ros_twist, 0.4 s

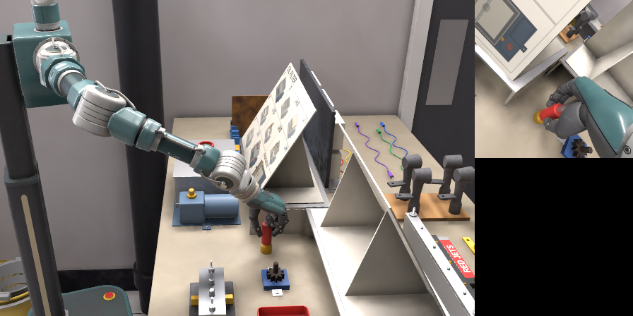R 487 -631 54, 1 -1 -100, 100 -3 1, 19, tips 15 28 124, 24 61 125, 6 63 125, -10 40 65, -21 39 58. Base. Camera 34 -1658 810, 30 84 -44, 94 -34 1

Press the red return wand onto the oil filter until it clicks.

twist: {linear: {x: 0.002, y: 0.002, z: 0.067}, angular: {x: 0.00, y: 0.00, z: 0.04}}
gripper: {position: 0.003}
thumb: {thumb_x: 0.002, thumb_y: 0.014, thumb_z: -0.005}
index: {index_x: -0.002, index_y: -0.012, index_z: -0.004}
middle: {middle_x: -0.002, middle_y: -0.012, middle_z: -0.004}
ring: {ring_x: 0.000, ring_y: 0.000, ring_z: -0.006}
little: {little_x: 0.000, little_y: 0.000, little_z: -0.006}
cmd_vel: {linear: {x: 0.000, y: 0.000}, angular: {z: 0.000}}
